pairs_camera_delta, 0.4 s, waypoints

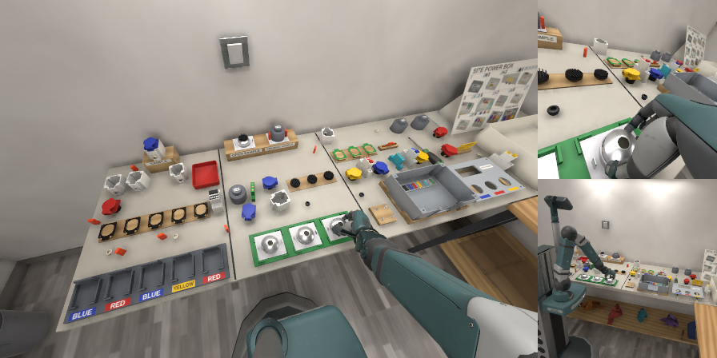R 248 157 619, -27 35 90, 65 -62 44, 31, tips 15 14 124, 15 76 125, 7 44 65. Base. Head 76 55. Camera 633, 0 -57 -82

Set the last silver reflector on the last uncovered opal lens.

position x=+1 y=-1 z=+0 rotation rx=+0.1 ry=+0.5 rz=+0.7 grip=+7 thumb thumb_x=+0 thumb_y=-6 thumb_z=+0 index index_x=+0 index_y=+6 index_z=+0 middle middle_x=+0 middle_y=+0 middle_z=+0 | base forward=-1 left=+0 turn_left=+0.0 | head pan=-0.6 tilt=-0.1
